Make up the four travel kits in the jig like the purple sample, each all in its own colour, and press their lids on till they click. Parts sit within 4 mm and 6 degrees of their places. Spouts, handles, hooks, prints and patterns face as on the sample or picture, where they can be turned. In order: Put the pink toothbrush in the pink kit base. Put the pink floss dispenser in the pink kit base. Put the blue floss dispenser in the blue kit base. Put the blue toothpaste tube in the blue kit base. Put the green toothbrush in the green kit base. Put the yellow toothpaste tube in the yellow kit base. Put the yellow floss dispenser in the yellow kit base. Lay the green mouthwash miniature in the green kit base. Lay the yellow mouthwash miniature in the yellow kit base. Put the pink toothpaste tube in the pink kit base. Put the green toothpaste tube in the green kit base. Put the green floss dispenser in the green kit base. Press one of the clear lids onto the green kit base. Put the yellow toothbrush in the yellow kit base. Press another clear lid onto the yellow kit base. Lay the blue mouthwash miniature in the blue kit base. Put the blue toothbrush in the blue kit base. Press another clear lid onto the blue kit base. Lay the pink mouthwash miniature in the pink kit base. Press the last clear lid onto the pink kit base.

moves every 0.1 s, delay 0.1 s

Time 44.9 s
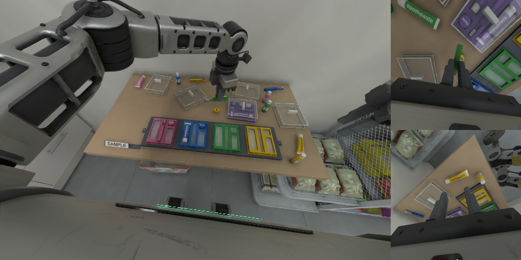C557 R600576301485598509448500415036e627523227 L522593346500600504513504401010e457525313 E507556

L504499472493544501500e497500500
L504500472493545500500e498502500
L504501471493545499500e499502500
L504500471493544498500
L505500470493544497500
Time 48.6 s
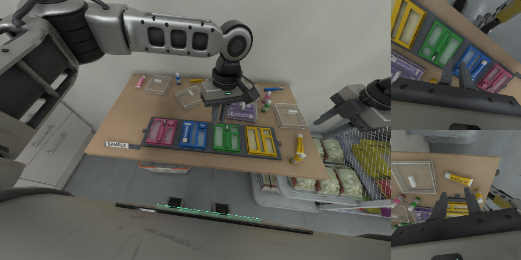C557 R595587306493600504533506406036e626520238 L510581313500599485408495462014e438520314 E507556

R499521502500453495500 L440487507505459504500e440484488
R499522501500455495500 L439492507505457503500e439488482
R500521500500460496500 L439495507504456502500e438491476
R499518500499468497500 L439498507504455501500
R500514500499479498500 L439500508504455501500
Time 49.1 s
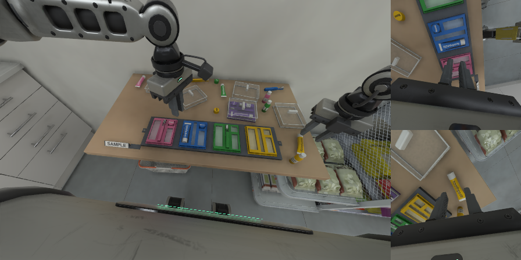C557 R595599306499600500591501458036e625521244 L474576317504600497470499405014e405514303 E507556

R500509500500488499500 L439501508504455500500
L439500507503455498500
L439500507503456497500
L438500507503458497500
L439500507502461497500
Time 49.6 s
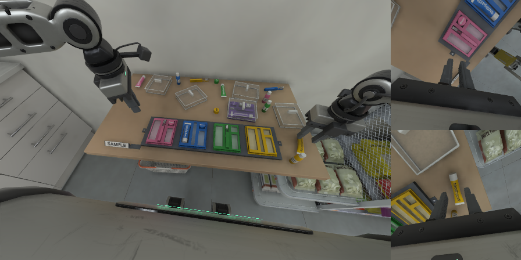C557 R595600306500600500593500464036e625522245 L442576320507599508548503413014e379519279 E507556

L439500507502464496500
L442501507502468496500
L449500506501474496500
L461500505501482497500
L474500504501489499500
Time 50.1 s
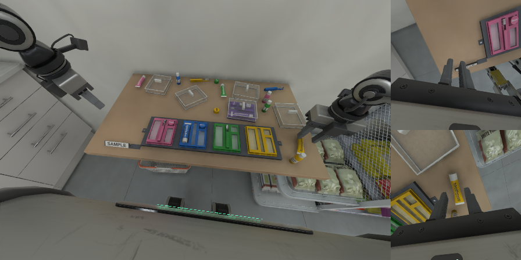C557 R595600306500600500593500464036e625522245 L415576323509599514583500445014e370525257 E507556

L486500502500494500500
L495500501500498500500
hold
L500500500
hold
R500503500
